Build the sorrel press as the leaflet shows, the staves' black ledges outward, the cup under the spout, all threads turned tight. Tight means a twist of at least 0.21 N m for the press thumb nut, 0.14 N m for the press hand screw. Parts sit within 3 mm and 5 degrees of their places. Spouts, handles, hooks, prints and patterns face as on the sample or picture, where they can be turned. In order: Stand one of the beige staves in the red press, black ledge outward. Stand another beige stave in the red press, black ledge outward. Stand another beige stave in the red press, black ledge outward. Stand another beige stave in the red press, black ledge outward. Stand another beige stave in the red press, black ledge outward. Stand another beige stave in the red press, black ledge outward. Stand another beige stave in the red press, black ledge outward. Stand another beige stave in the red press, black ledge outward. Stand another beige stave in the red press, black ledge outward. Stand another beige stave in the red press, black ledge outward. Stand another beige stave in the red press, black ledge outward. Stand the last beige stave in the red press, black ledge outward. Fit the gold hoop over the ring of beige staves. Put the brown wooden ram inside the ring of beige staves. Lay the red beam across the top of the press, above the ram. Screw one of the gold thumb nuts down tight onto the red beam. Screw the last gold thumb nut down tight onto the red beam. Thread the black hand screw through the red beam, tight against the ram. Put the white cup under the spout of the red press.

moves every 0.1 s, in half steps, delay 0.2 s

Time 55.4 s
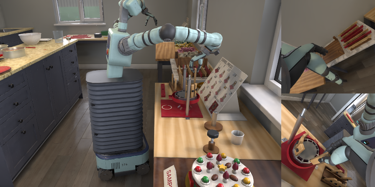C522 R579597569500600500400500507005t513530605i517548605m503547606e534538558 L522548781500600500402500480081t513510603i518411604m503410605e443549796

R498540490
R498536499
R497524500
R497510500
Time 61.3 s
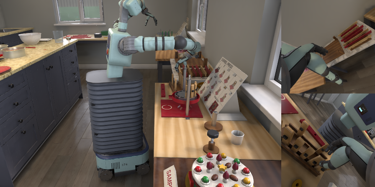C522 R574623657500600499400500495030t513518604i518561605m503561605e558560604 L522548782500600500402500480081t513510603i518411604m503410605e443549796

R498518496501500498500i500496500m500496500
R500526497t500505500i500496500m500496500
R498530499t500504500i500496500m500495500
R497524497501498498500t500504500i500496500
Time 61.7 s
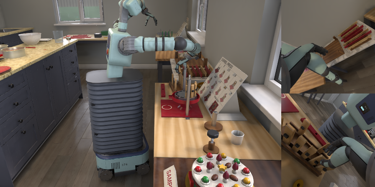C522 R574626657500600500400500495022t513523604i518557605m503557605e558561604 L522548782500600500402500480081t513510603i518411604m503410605e443549796

R497516497t500504500i500496500m500495500
R498508496t500504500i500496500m500495500
Rt500504500i500496500m500495500
R497498497t500504500i500495500m500495500
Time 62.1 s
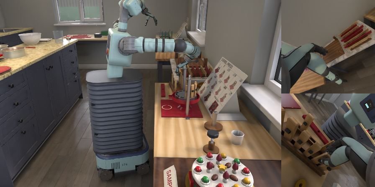C522 R574631657501600500400501494012t513527604i518552605m503552605e558564604 L522548782500600500402500480081t513510603i518411604m503410605e443549796

Rt500501500i500495500m500495500
Rt500503499i500499499m500499499
R498494499t500509497i500497498m500499498
R498478499t501514495i500495497m501498498
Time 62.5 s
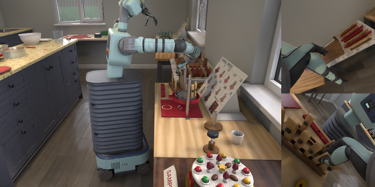C522 R574631657501600500400501494007t513528605i518548606m503547606e558565604 L522548782500600500402500480081t513510603i518411604m503410605e443549796

R497458497t501515495i499492497m501496498
R497430497t501513495
R498410499t501512496m500495498
R498404499
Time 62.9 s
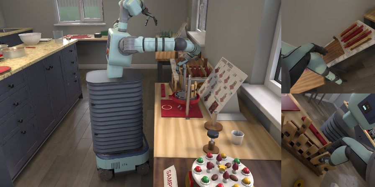C522 R574625657501600500400501494005t513531604i517549605m504548605e558562603 L522548782500600500402500480081t513510603i518411604m503410605e443549796

R500412494
R506428478
R513444458499498502500
R522460426499492502500
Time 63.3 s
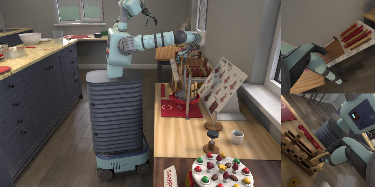C522 R574606656501600501400501494005t513531604i517549605m503548605e557551602 L522548782500600500402500480081t513510603i518411604m503410605e443549796

R530472399500488500500
R529480385500484500500
R526488379499482502500
R520496377497482500500
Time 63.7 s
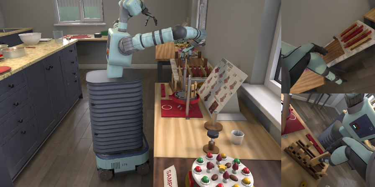C522 R580598639501600501401501488005t513531604i517549605m503548605e554543594 L522548782500600500402500480081t513510603i518411604m503410605e443549796

R514500374498482499500
R505504374498480499500
R496506374497480500500
R489510373497480500500
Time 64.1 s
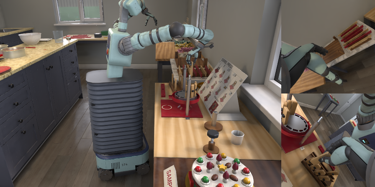C522 R584598612501600501403501475005t513531604i517549605m503548605e549538582 L522548782500600500402500480081t513510603i518411604m503410605e443549796

R483514376497482500500
R477516384499484502500
R475518395500486500500
R478520416498490499500
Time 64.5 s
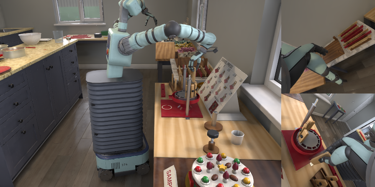C522 R582601586500600500408500462005t513531604i517549605m503548605e541535569 L522548781500600500402500480081t513510603i518411604m503410605e443549796

R480520438497494500500
R488520463
R495518485
R497510497
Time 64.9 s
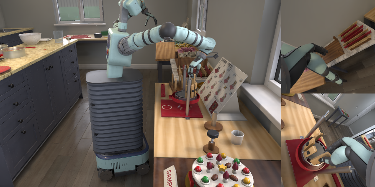C522 R577605569500600500410500456005t513531604i517549605m503548605e534536560 L522548781500600500402500480081t513510603i518411604m503410605e443549796

R497502500
hold
hold
hold
hold
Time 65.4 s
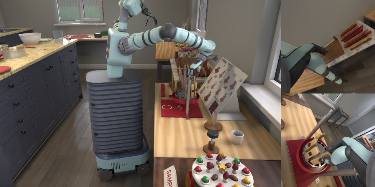C522 R577608568500600500410500456005t513531604i517549605m503548605e534537559 L522548781500600500402500480081t513510603i518411604m503410605e443549796

R500498497500496500500
R503502497500486503500
R503504497502484504500
R500506497502490501500
R498506499
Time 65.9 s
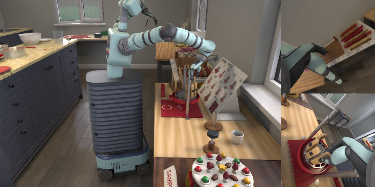C522 R578608568498600500413498450005t513531604i517549605m503548605e534537559 L522548781500600500402500480081t513510603i518411604m503410605e443549796

R498506499500498500500
R498508499
R497508500
R497506500
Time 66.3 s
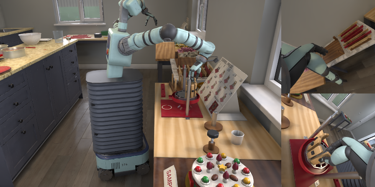C522 R578610567498600500415498447005t513531604i517549605m503548605e535538560 L522548781500600500402500480081t513510603i518411604m503410605e443549796

R498506499
R498506499
R497508500
R497508500
